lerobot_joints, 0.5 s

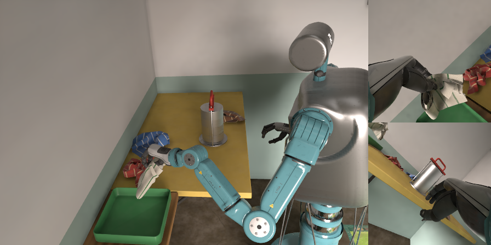R joints -17 68 -56 136 -83 -65 111, 302 -232 25, 66 10 -75, 74 11 67, 29, tips 15 25 124, 21 69 125, 4 69 125. L joints 25 37 2 117 24 -56 21, 600 349 195, 59 -3 -81, -81 -4 -59, 0, tips 15 -36 126, 21 -50 126, 4 -52 127. Torso joints 251. Base. Camera 24 1076 865, 43 -76 -48, -89 -46 -8
{"right_j1.pos": -16.7, "right_j2.pos": 68.1, "right_j3.pos": -56.2, "right_j4.pos": 136.2, "right_j5.pos": -83.1, "right_j6.pos": -65.0, "right_j7.pos": 111.5, "right_grip.pos": 30, "right_thumb_x.pos": 15.2, "right_thumb_y.pos": 24.6, "right_thumb_z.pos": 124.0, "right_index_x.pos": 21.0, "right_index_y.pos": 69.0, "right_index_z.pos": 124.9, "right_middle_x.pos": 4.2, "right_middle_y.pos": 68.6, "right_middle_z.pos": 124.9, "left_j1.pos": 24.5, "left_j2.pos": 36.7, "left_j3.pos": 1.6, "left_j4.pos": 117.4, "left_j5.pos": 23.8, "left_j6.pos": -56.3, "left_j7.pos": 20.7, "left_grip.pos": 0, "left_thumb_x.pos": 14.7, "left_thumb_y.pos": -35.8, "left_thumb_z.pos": 125.9, "left_index_x.pos": 21.0, "left_index_y.pos": -50.4, "left_index_z.pos": 125.6, "left_middle_x.pos": 4.5, "left_middle_y.pos": -51.7, "left_middle_z.pos": 126.8, "t1.pos": 250.9, "forward.pos": 0.0, "left.pos": 0.0, "turn_left.pos": 0.0}

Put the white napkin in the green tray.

{"right_j1.pos": -16.7, "right_j2.pos": 68.1, "right_j3.pos": -56.2, "right_j4.pos": 136.2, "right_j5.pos": -83.1, "right_j6.pos": -65.0, "right_j7.pos": 111.5, "right_grip.pos": 31, "right_thumb_x.pos": 15.4, "right_thumb_y.pos": 24.3, "right_thumb_z.pos": 124.0, "right_index_x.pos": 21.0, "right_index_y.pos": 69.1, "right_index_z.pos": 124.8, "right_middle_x.pos": 4.2, "right_middle_y.pos": 68.6, "right_middle_z.pos": 124.9, "left_j1.pos": 30.7, "left_j2.pos": 42.8, "left_j3.pos": 0.3, "left_j4.pos": 98.0, "left_j5.pos": 38.5, "left_j6.pos": -41.7, "left_j7.pos": 10.0, "left_grip.pos": 0, "left_thumb_x.pos": 15.7, "left_thumb_y.pos": -52.9, "left_thumb_z.pos": 120.9, "left_index_x.pos": 20.0, "left_index_y.pos": -40.5, "left_index_z.pos": 121.7, "left_middle_x.pos": 4.2, "left_middle_y.pos": -46.1, "left_middle_z.pos": 123.6, "t1.pos": 250.9, "forward.pos": 0.0, "left.pos": -0.1, "turn_left.pos": 0.0}
